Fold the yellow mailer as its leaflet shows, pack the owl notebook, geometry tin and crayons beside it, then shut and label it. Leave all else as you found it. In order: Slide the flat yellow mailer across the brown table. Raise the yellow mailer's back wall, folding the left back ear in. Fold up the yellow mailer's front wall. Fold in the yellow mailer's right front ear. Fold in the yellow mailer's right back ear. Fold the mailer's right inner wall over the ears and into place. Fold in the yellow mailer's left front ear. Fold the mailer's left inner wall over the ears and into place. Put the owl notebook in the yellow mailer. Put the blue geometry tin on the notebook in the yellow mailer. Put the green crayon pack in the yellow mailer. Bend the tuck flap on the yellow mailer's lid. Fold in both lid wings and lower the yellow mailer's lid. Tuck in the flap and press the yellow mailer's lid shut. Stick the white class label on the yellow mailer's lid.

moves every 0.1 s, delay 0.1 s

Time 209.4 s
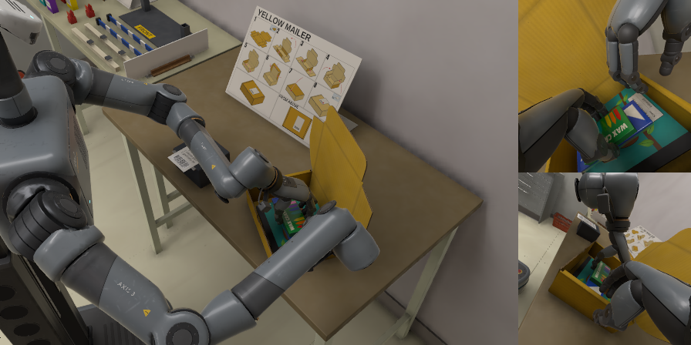C546 R530733419495598517473482595031t517523624i526571624m506570624r485571621e465694346 L520739446500600500404500473053t517490624i527421625m506421625r485421621e438698510

Lt500502500i500497500m500497500r500497500
R500500500 Lt500505500i501493500m500493500r499493500
Lt500508500i501490500m500490500r499489500
Lt500505500
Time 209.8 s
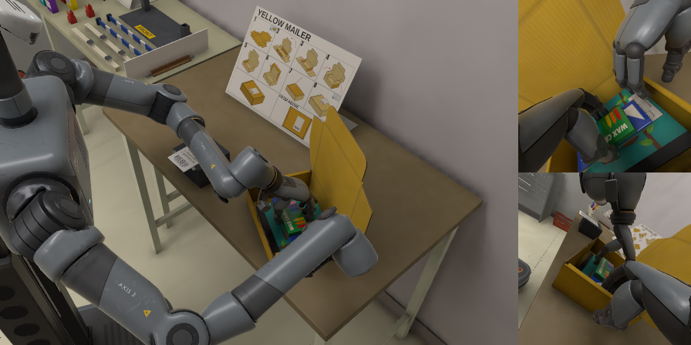C546 R530736419495598517473482595031t517523624i526571624m506570624r485571621e465694347 L520738446500600500404500473062t517494624i527415625m506415625r484416621e438698510

hold
hold
R500500499
L500501500
R501501498 L501507499
